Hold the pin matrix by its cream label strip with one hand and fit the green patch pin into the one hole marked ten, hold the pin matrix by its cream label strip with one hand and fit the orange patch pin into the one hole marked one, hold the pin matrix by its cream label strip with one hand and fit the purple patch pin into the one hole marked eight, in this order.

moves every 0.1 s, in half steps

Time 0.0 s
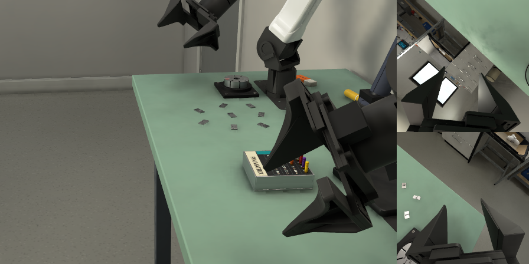C523 R484570538438563453423462551075 L522571374415551513521557420075

R500500500500500500496 L500500500500500500497
R498502492504492502500 L498500508498504499500
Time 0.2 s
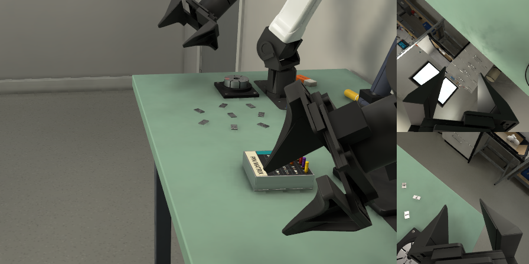C523 R484570538438563453423462551071 L522571374415551513521557420072

R493504476506482506492 L494502520497512496494
R487506457512466511500 L487504536493524492500
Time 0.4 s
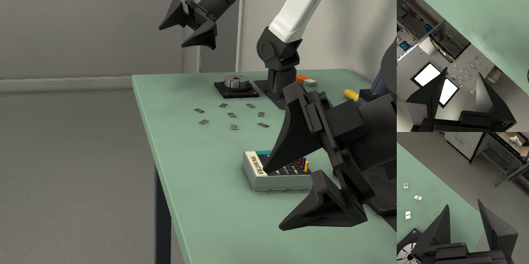C523 R484570536440563451421462548063 L522571376415551516518556420066

R479506437519450519491 L482506551489534487492
R475506419524434527500 L483508566483542484500
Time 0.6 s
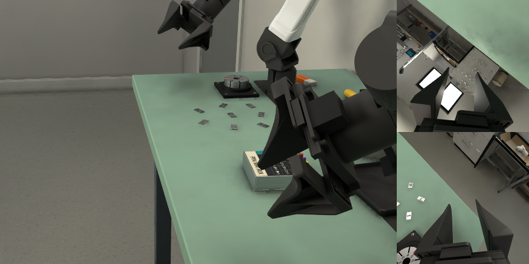C523 R483571531445562445417458536054 L520570380418553523512554417058

R472506404527424535490 L486510577480548482493
R473508393528418540500 L492510582478552482500
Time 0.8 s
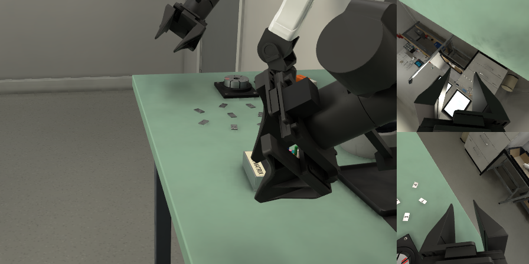C523 R482571525451562439414454522044 L518570385422555529504552414051

R478510384527414546491 L498510585476556481492
R485510379524414549500 L505510584474556481500
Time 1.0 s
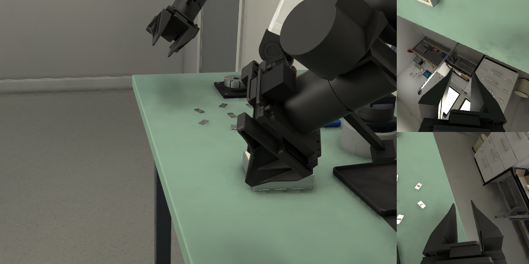C523 R481572513463562431417444495035 L517570394431560540490546412043

R493510378521414550491 L511510585471558482493
R504510373517414552500 L518510585469558486500
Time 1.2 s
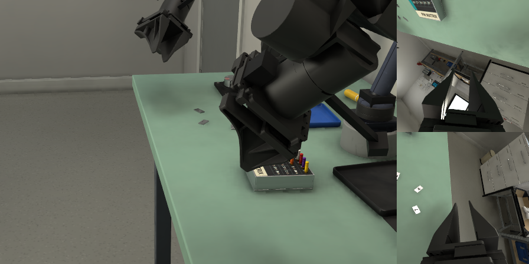C523 R481572503472561426427437475026 L517570401440565546477542412036

R516510368515412553491 L524510583468560488492
R528510363510414553500 L529510581467560489500
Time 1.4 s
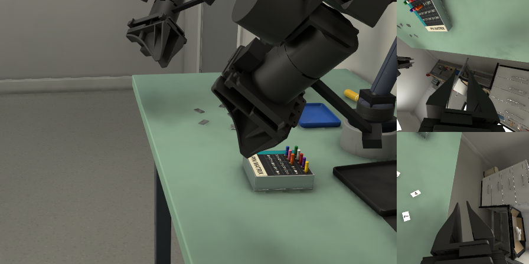C523 R483573493483560422442430458017 L518570409449569551464536414028

R537510363506414553492 L533510579466560491493
R547512366502418551500 L537512574464560495500
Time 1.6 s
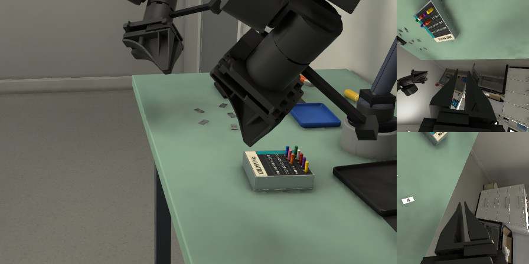C523 R486573482494560420460425447008 L520570416458573554450531419021

R555516371499420549492 L541514572465560497492
R565522374495422547500 L545518569464562499500
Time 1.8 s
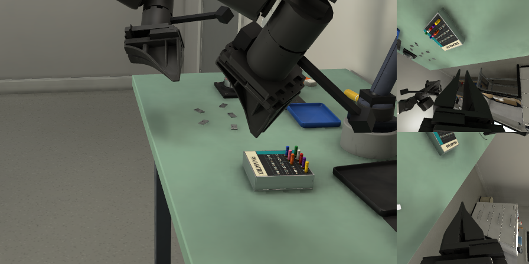C523 R491574472505559420479422441000 L523571423467577554438526426013

R573526380493424546500 L548522567465564502497
R580530384490426544500 L552524564466564504500
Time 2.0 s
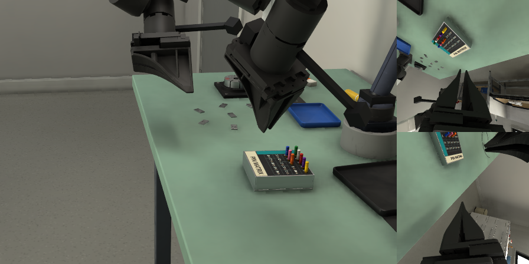C523 R496575465513559420494420440000 L525572428474580554429522433010

R587532388488430544500 L555528559466564509500
R593536393485432542500 L557532555467564512500
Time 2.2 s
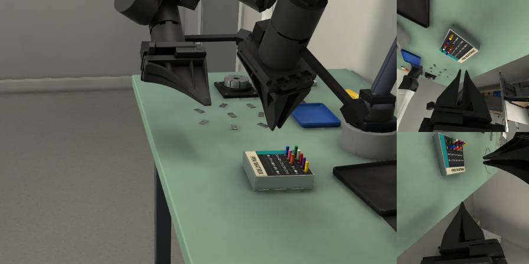C523 R506578454525559423516419444000 L531574435484584551416516448010

R598538398483434541500 L558538553467566514500
R591536410483440536500 L552540548469562515500
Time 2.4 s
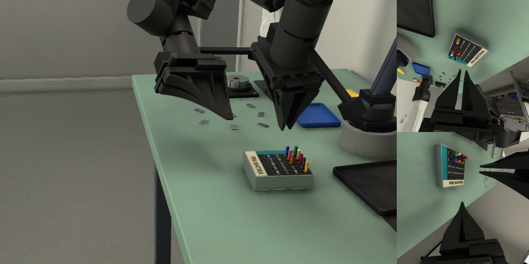C523 R514580446534558426531419450000 L536577440491588547408510463010

R582532423483448532500 L545540540474554515500
R562526443484460526500 L529534527481542515500
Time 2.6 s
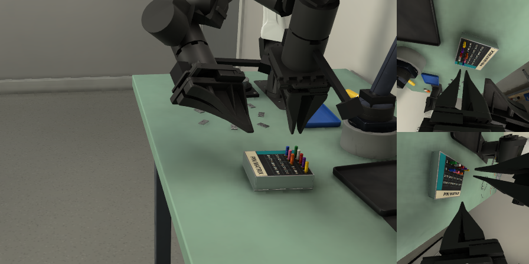C523 R521583441540558429542420459000 L541580443495590543403506476010

R542520459487472520500 L516526517486530513500
R523514474490482515500 L505516512492520511500
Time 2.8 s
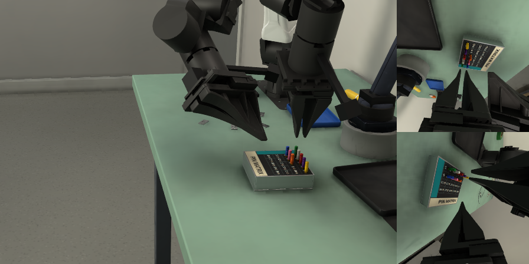C523 R525584438543557430548420464000 L543582445497592540401504483010

hold
L494504503
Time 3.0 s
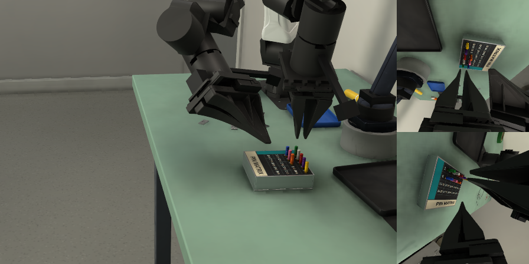C523 R526585437544557431551420466000 L543582445496592539401502486010

hold
hold
hold
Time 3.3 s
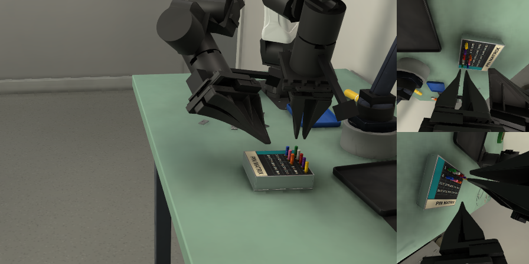C523 R526585437544557431551421467000 L543582445496592539401501486010

R488504501500500500500 L499504511503498499500
R482506504504500497500 L500506518506496497500
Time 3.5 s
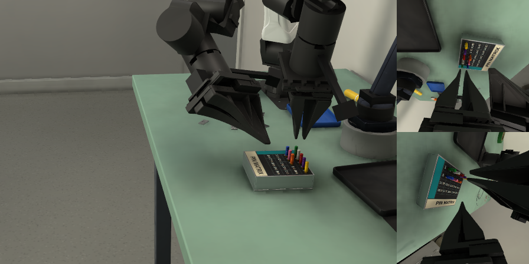C523 R525585437543557430551421467000 L543583445496592539401501486010

R479514505505500496500 L499512522512492495500
R483522507506498494500 L498516521516488495500
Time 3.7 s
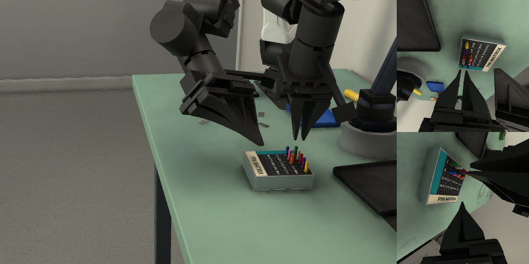C523 R523586437543558431551421466000 L543584446496592540401503485010

R490532506 L497516519
R494534503 L497512519511492497500
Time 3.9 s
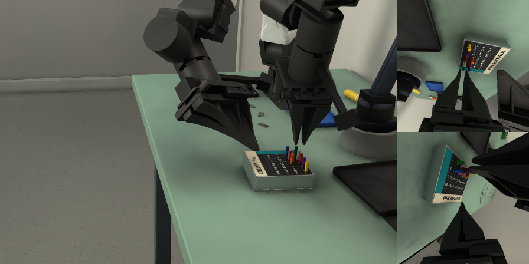C523 R522588437544558432550421464000 L543585446496591542402504482010

R497528501
R498518499
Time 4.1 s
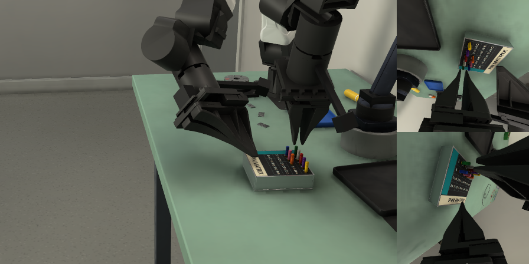C523 R522590438545559433549421463000 L543586447496590543402505482010

R499510497
hold
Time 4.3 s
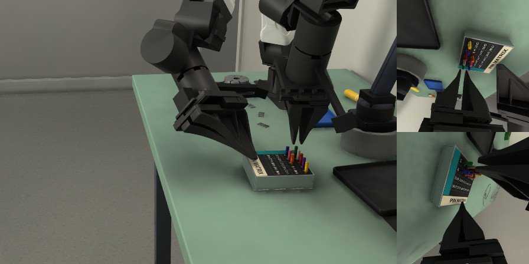C523 R522591438545559433549421463000 L543586448496590544402505481010

hold
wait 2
R507504499 L501506503
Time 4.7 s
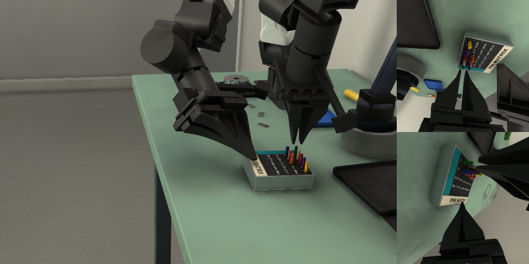C523 R522591437545559432549421464000 L543586448496590544402505481010

R513508500497498496500 L499508502499498502500
R513510500 L499508502
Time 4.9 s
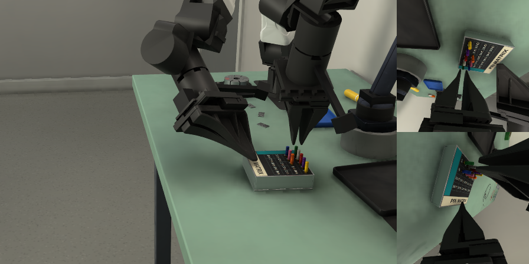C523 R522592438545559433549421464000 L543586448496590544402505481010

R507510499 L496506503
R503512499501500498500 L495508502
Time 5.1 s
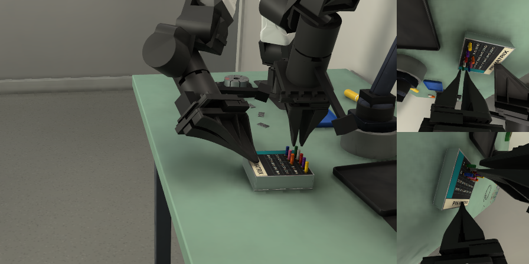C523 R523593438546558433549420464000 L543586448496590543402504481010

R498518504506502501500 L495512502
R496530512512504504500 L496516503
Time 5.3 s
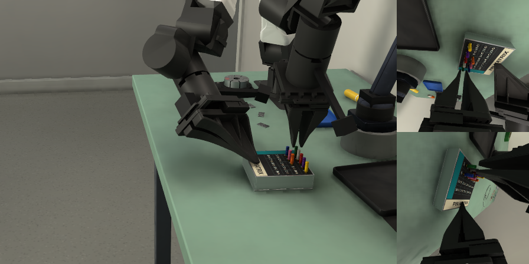C523 R523593438546558433549420465000 L543587448496590543402504481010

R495544522519506508500 L495516504
R494558533527506510500 L494514503
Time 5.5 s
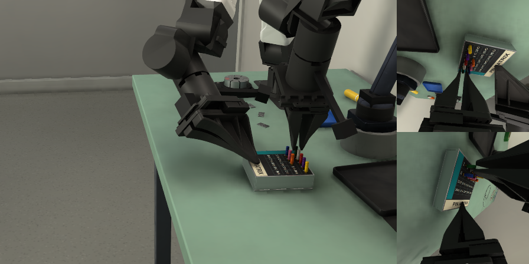C523 R523594438546558432548420464000 L543588448496590543402505481010

R495570543535506512500 L494510503501498503490
R498582555543506514500
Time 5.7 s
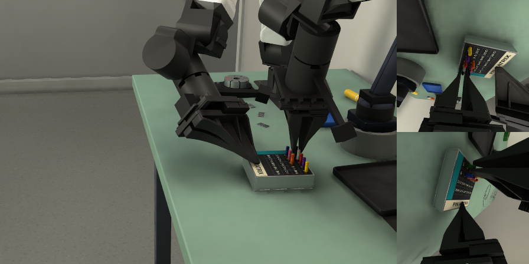C523 R523594438546558432548420464000 L543589448496590543402505481004

R499590565548504516500
R499590565548504516500
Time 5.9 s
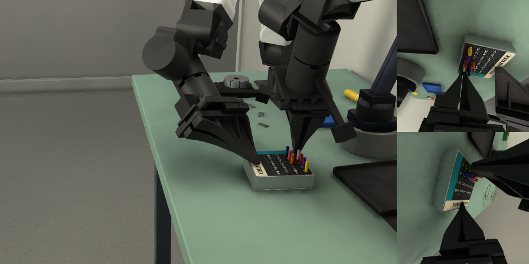C523 R524595438546558433547420462000 L543589448496590543402505481004

R497588564
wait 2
L496496500502498501500
L497488496500498500500
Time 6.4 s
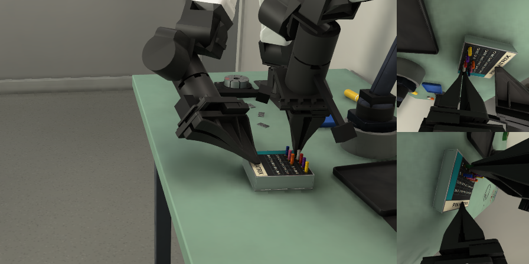C523 R524595439546559433546420461000 L543589448496590543402505481004

L497482496
L499476497
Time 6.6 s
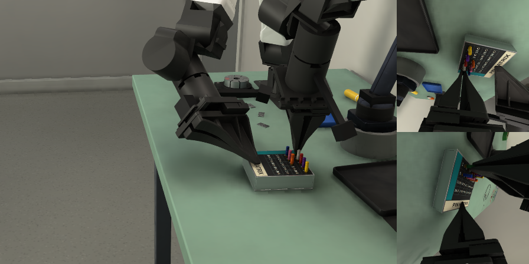C523 R524595439546559433546420461000 L543588448496590543402505481004

L500472496
L500470496
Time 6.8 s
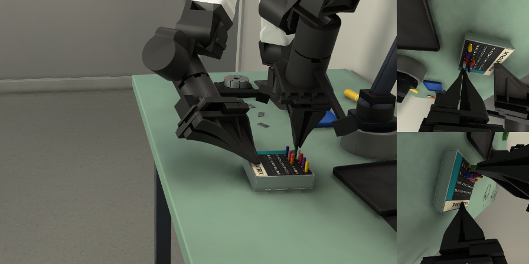C523 R524595439546559433546420461000 L543587448496590543402505481004

L502466496
L502464496
